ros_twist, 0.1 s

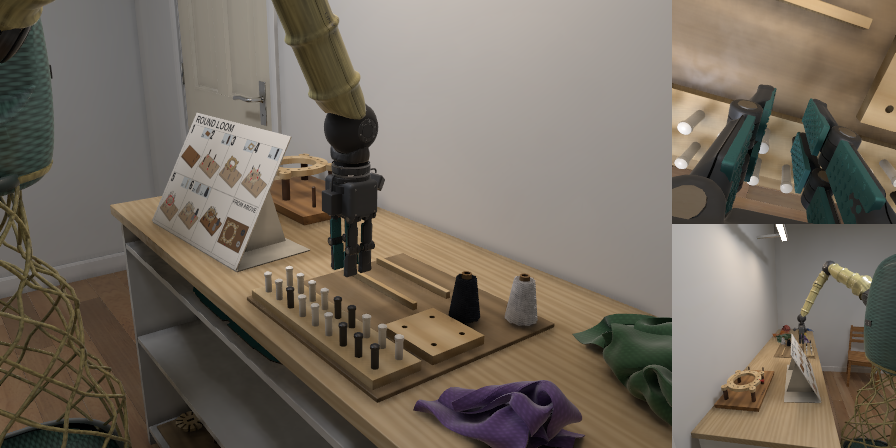R 508 -646 107, 0 1 -100, -3 -100 -1, 26. Base. Camera -97 -1460 521, 55 77 -33, 81 -58 -1

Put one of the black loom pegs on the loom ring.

twist: {linear: {x: -0.081, y: -0.067, z: -0.017}, angular: {x: 0.00, y: 0.00, z: 0.00}}
gripper: {position: 0.026}
cmd_vel: {linear: {x: 0.000, y: 0.000}, angular: {z: 0.00}}
